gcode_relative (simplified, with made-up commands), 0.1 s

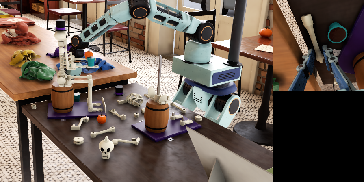R 598 -338 29, 26 -14 -96, 0 99 -14, 25. Base. Camera 1371 1295 741, -56 -75 -36, -81 59 4

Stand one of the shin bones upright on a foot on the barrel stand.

G91 G1 X0.0 Y0.0 Z0.0 A0.0 B0.0 C0.0 S13.8
